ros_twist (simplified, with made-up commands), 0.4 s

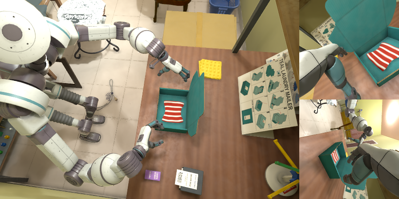R 743 -221 951, 68 28 -68, -21 96 19, 50, tips 22 23 153, 30 93 155, 5 93 155. L 789 173 899, 1 0 -100, -99 12 -1, 119, tips 22 30 143, 30 -143 146, 5 -146 145. Base. Camera 750 -447 1881, -8 41 -91, 99 12 -3

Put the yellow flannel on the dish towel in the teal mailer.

right_twist: {linear: {x: 0.000, y: 0.000, z: 0.000}, angular: {x: 0.00, y: 0.00, z: 0.00}}
right_gripper: {position: 0.050}
right_thumb: {thumb_x: 0.000, thumb_y: 0.000, thumb_z: 0.000}
right_index: {index_x: 0.000, index_y: 0.000, index_z: 0.000}
right_middle: {middle_x: 0.000, middle_y: 0.000, middle_z: 0.000}
left_twist: {linear: {x: 0.060, y: 0.222, z: -0.004}, angular: {x: -0.01, y: -0.01, z: -0.09}}
left_gripper: {position: 0.119}
left_thumb: {thumb_x: 0.000, thumb_y: 0.020, thumb_z: -0.020}
left_index: {index_x: 0.000, index_y: -0.034, index_z: -0.028}
left_middle: {middle_x: 0.000, middle_y: -0.019, middle_z: -0.020}
cmd_vel: {linear: {x: 0.000, y: 0.000}, angular: {z: 0.000}}
